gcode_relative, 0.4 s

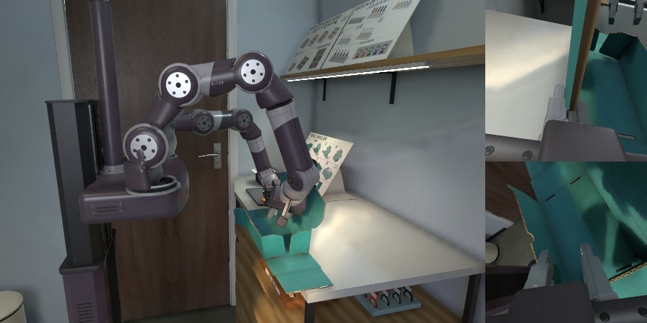R 413 -119 1002, -3 69 -73, 93 -24 -26, 36. L 506 73 952, 3 -95 -30, -100 -3 -1, 6. Base. Camera 115 -953 1363, 21 95 -22, 98 -22 0

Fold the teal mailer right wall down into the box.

T1 G91 G1 X-36.5 Y-54.8 Z10.4 A12.2 B18.3 C-18.2 S8.2
T2 G91 G1 X-0.2 Y-0.3 Z0.1 A0.0 B0.0 C0.0 S0.0
